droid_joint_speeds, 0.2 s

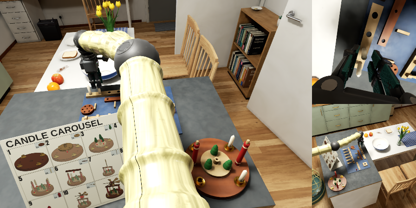R joints 93 0 61 39 115 75 -57, 991 50 95, 0 0 -100, -100 -3 0, 31. Torso joints 742. Base. Camera 158 -214 698, 73 -3 -69, -8 -100 -4

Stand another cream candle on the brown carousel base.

[-0.10, -0.03, -0.01, -0.08, -0.03, -0.06, -0.03, 0.72, 0.001, 0.000, 0.000, 0.00]
